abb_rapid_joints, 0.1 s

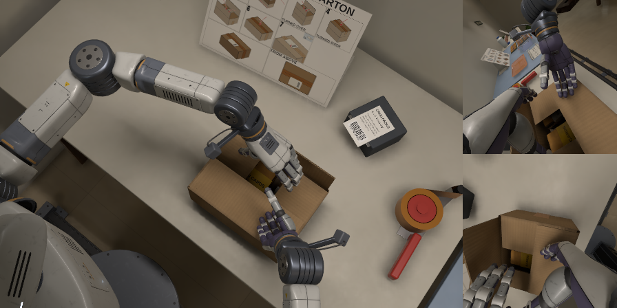R joints 91 66 -89 115 -74 56 -29, 522 -155 181, 31 91 -26, -3 -26 -96, 96, tips 15 -12 123, 21 106 124, 6 104 126, -13 107 121, -28 104 102. L joints 93 15 -82 78 101 -63 -16, 566 -88 199, 0 0 -100, -21 98 0, 96, tips 16 24 117, 21 -116 118, 4 -115 121, -13 -116 116, -27 -104 102. Torso joints 619. Base. Camera 273 -303 1317, 22 25 -94, 76 -65 0
T_ROB_R: MoveAbsJ [90.8,66.1,-88.8,114.7,-74.3,56.4,-28.8], vmax, fine, tool0;
T_ROB_R: g_MoveTo 96.0;
T_ROB_R: Set_thumb [14.8,-12.3,122.7];
T_ROB_R: Set_index [21.2,105.8,123.9];
T_ROB_R: Set_middle [5.6,103.5,125.6];
T_ROB_R: Set_ring [-13.3,107.3,121.4];
T_ROB_R: Set_little [-27.6,104.1,102.4];
T_ROB_L: MoveAbsJ [93.3,14.6,-82.1,78.2,100.8,-63.4,-15.5], vmax, fine, tool0;
T_ROB_L: g_MoveTo 96.0;
T_ROB_L: Set_thumb [15.5,23.8,116.6];
T_ROB_L: Set_index [21.1,-116.3,118.2];
T_ROB_L: Set_middle [4.1,-114.9,120.5];
T_ROB_L: Set_ring [-12.7,-116.1,116.1];
T_ROB_L: Set_little [-27.1,-104.2,102.1];
Set_torso [619.5];
Set_base [0.0,0.0,0.0];

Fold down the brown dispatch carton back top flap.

T_ROB_R: MoveAbsJ [90.2,66.0,-89.2,114.8,-74.3,55.7,-28.6], vmax, fine, tool0;
T_ROB_R: Set_thumb [15.2,-12.4,123.0];
T_ROB_R: Set_index [21.3,106.7,124.2];
T_ROB_R: Set_middle [-0.4,113.5,123.6];
T_ROB_R: Set_ring [-13.1,109.2,120.8];
T_ROB_R: Set_little [-27.7,103.8,102.6];
T_ROB_L: MoveAbsJ [98.0,18.7,-83.5,81.8,99.0,-63.2,-4.3], vmax, fine, tool0;
T_ROB_L: Set_thumb [15.5,19.8,118.6];
T_ROB_L: Set_index [21.1,-103.3,125.2];
T_ROB_L: Set_middle [4.1,-102.9,125.5];
T_ROB_L: Set_ring [-12.7,-104.1,121.1];
T_ROB_L: Set_little [-28.1,-99.2,105.1];
Set_torso [620.4];
